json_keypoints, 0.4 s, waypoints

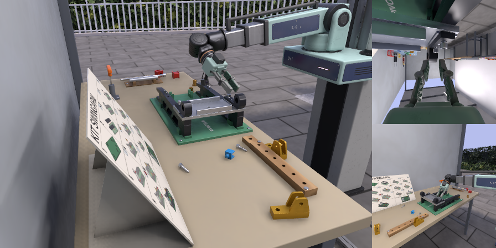R 571 166 941, -23 82 -52, -95 -30 -5, 23. Base. Camera 1010 989 1237, -28 -86 -43, -95 32 -3
{"arm": {"points": [598.8, 67.5, 1003.3, 591.8, 172.5, 941.7, 550.8, 159.8, 939.7]}, "base": [0.0, 0.0, 0.000]}

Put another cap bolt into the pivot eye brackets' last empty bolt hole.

{"arm": {"points": [616.4, 82.0, 1045.2, 611.9, 167.5, 958.5, 578.7, 142.9, 946.6]}, "base": [0.0, -0.1, 0.000]}
